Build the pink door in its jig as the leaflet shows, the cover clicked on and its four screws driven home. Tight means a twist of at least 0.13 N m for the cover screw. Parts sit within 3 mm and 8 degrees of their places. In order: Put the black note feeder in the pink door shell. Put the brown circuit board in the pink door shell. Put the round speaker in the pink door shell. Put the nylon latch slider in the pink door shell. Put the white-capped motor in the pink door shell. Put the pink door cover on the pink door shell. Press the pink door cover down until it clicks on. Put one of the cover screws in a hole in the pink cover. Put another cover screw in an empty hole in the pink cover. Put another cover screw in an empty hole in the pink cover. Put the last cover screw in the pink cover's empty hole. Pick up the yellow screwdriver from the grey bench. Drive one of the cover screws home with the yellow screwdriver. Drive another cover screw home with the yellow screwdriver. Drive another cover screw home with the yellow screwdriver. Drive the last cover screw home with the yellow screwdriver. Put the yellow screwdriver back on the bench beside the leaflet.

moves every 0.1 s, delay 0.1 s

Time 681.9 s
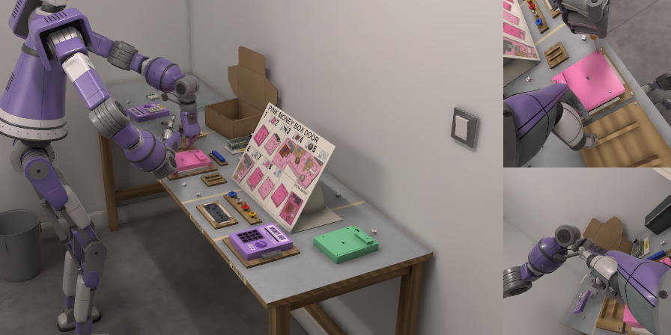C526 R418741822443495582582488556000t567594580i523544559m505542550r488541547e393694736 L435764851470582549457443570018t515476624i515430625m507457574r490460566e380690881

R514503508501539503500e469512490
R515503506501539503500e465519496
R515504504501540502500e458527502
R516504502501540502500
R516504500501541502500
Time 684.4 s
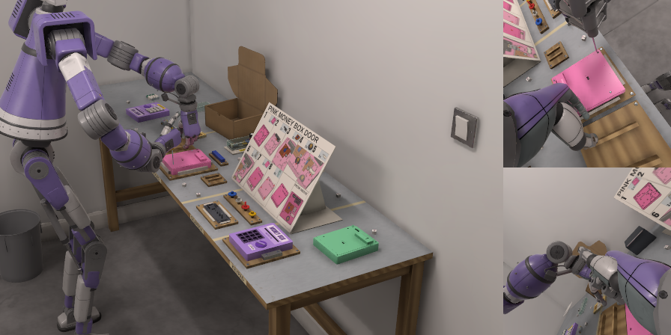C526 R421737824460493591591488539000t567594580i523544559m505542550r488541547e386694731 L435764851470582549457443570018t515476624i515430625m507457574r490460566e380690880

R485502479498439500500
R490501481498447500500
R496500485498459500500
R498501489499470500500e524507537
R499503492500480500500
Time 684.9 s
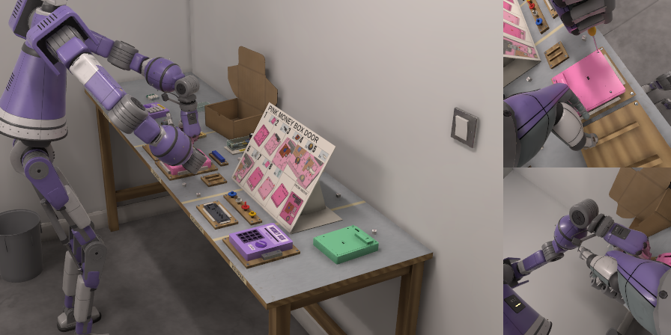C526 R413738811403493523523490597000t567594580i523544559m505542550r488541547e407697753 L435763851470582549457443570018t515476624i515430625m507457574r490460566e380690881

R500503496501489499500
R501501499500495499500
R500500500
hold
hold
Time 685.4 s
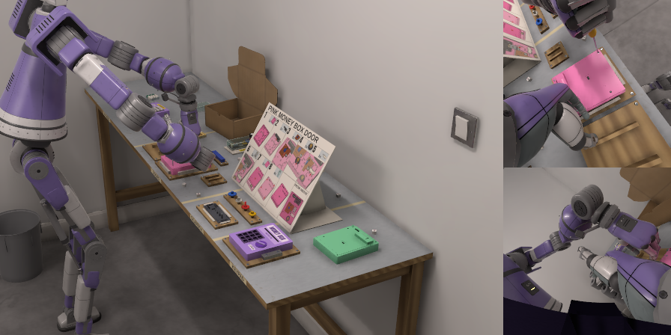C526 R413739810401494512513490599000t567594580i523544559m505542550r488541547e409698758 L435763851470582549457443570018t515476624i515430625m507457574r490460566e380690881

R500501500
R500503500
R499505500
R497507499
R497506500501505500500
R498504503500512500500
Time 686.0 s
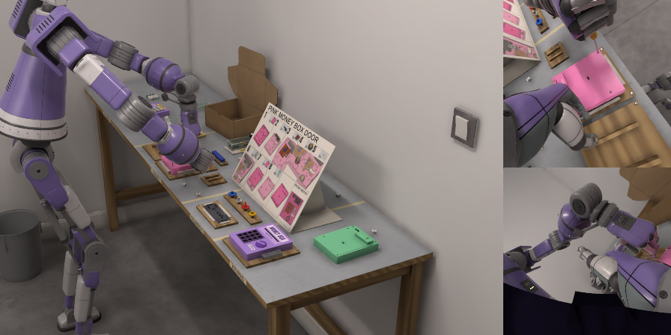C526 R413741810401495513514490599000t567594580i523544559m505542550r488541547e408699758 L435763851470582549457443570018t515476624i515430625m507457574r490460566e380690881

R500503507500519501500
R501503510500525502500
R503503512500531502500
R504503513500535503500
R506503513500537503500
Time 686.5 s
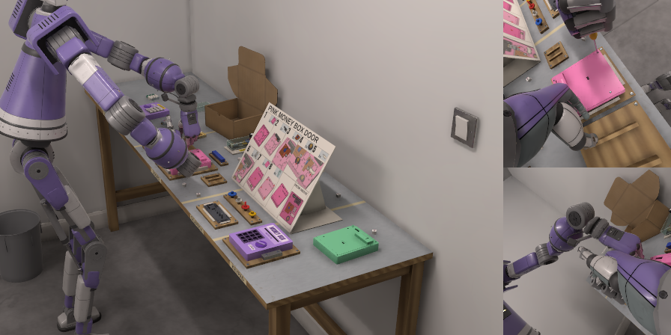C526 R414741816415496552552488584000t567594580i523544559m505542550r488541547e399696742 L435764851470582549457443570018t515476624i515430625m507457574r490460566e380690881

R508503513500539503500
R510503511501539503500
R512503510501539502500
R514503508501540502500
R515503507501541503500e463519495
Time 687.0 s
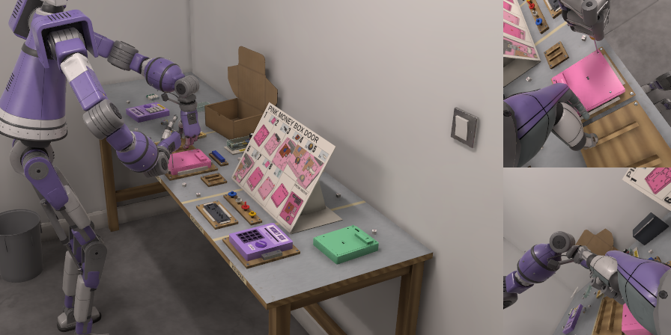C526 R421741824466495594594487533000t567594580i523544559m505542550r488541547e384696732 L435764851470582549457443570018t515476624i515430625m507457574r490460566e380690881

R516503504501540503500
R516504502501540502500
R516504500502540501500
R517504498502542501500
R516504495502542502500e447543546
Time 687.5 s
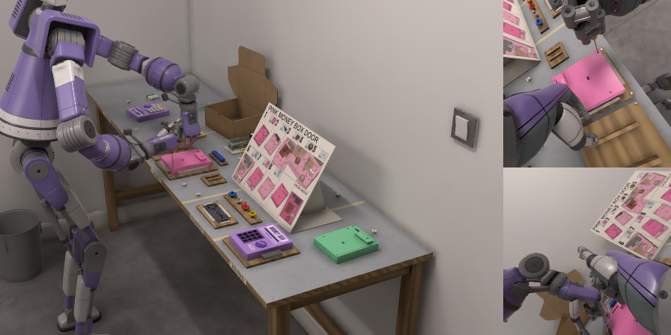C526 R433741826535494593593488464000t567594580i523544559m505542550r488541547e359713739 L435763851470582549457443570018t515476624i515430625m507457574r490460566e380690881

R516504492502542501500
R515503490502542501500
R513503489502541500500
R510503489502535500500e494520557
R507503490502528500500e510512539
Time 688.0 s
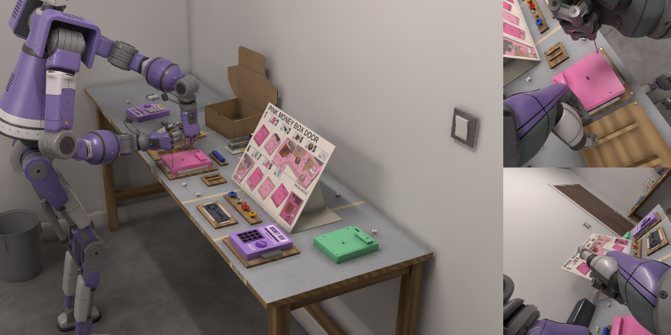C526 R442741820588495547546488412000t567594580i523544559m505542550r488541547e344729768 L435763851470582549457443570018t515476624i515430625m507457574r490460566e380690881

R504499493502518500500e512506520
R501493496
R498490501502492499500
R495492507501476499500
R489497511500460499500
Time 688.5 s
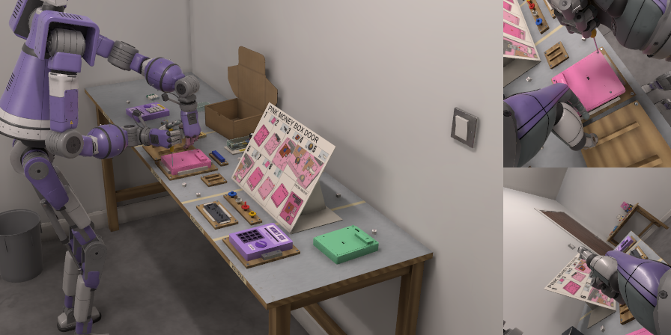C526 R444738817594494533532490406000t567594580i523544559m505542550r488541547e347730770 L435763851470582549457443570018t515476624i515430625m507457574r490460566e380690881

R483499514500448499500e533458417
R479500513500441500500e554444419
R477500509500440500500e567438439
R476501503500441500500e571439462
R477501497499441500500
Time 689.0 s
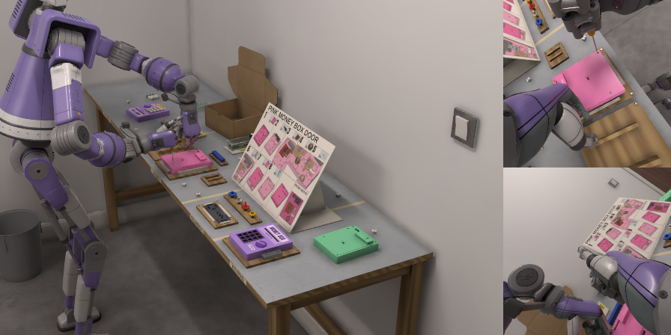C526 R431737826523493597597489476000t567594580i523544559m505542550r488541547e374702731 L435763851470582549457443570018t515476624i515430625m507457574r490460566e380690881

R479501491499442500500
R480500486499441500500
R482501483498441500500
R485502481498441500500
R490502481498447500500
